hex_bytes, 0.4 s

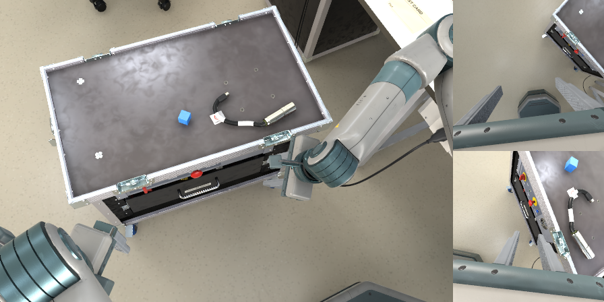R 132 942 345, -30 92 26, 20 -21 96, 44. L -176 686 54, 0 100 0, 33 0 94, 128. Camera 1485, 2 92 39, 100 -2 0

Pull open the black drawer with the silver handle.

860694C6F6888E06C3A86800800800800800800000
